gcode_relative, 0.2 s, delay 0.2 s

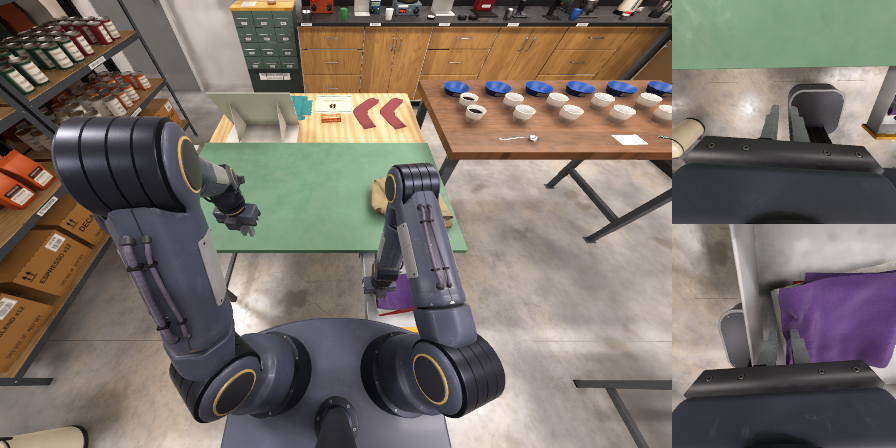R 326 -152 718, 0 1 -100, 10 -100 -1, 18. L 431 278 992, 0 0 -100, -10 -99 0, 14. Base. Head 0 55. Camera 45 1 1590, 57 0 -82, 0 -100 0

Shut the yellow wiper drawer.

T1 G91 G1 X0.2 Y-0.7 Z17.5
